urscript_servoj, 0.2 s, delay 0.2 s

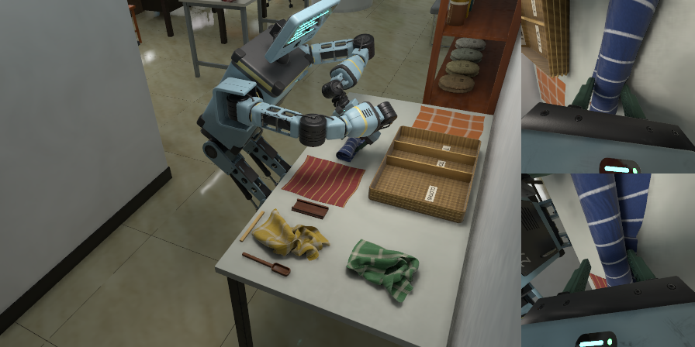R joints 122 14 -92 69 122 -107 -30, 485 -64 842, -61 1 -79, 79 0 -61, 66. L joints 135 26 -107 131 52 -86 20, 477 78 835, 62 0 -78, -78 1 -62, 47. Torso joints 298. Base. Camera 907 -1525 1825, -41 69 -60, 88 47 -7
servoj([2.1360, 0.2375, -1.6069, 1.2008, 2.1211, -1.8745, -0.5283]) # right
rq_move(102) # right
servoj([2.3493, 0.4542, -1.8703, 2.2892, 0.9074, -1.5008, 0.3456]) # left
rq_move(145) # left
set_torso([0.298])
set_base([0.000, 0.000, 0.0000])

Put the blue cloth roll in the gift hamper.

servoj([2.1687, 0.2542, -1.6255, 1.2586, 2.1072, -1.8253, -0.5096]) # right
rq_move(92) # right
servoj([2.3561, 0.4644, -1.8470, 2.2571, 0.9885, -1.4717, 0.2932]) # left
rq_move(156) # left
set_base([0.000, 0.000, -0.0002])
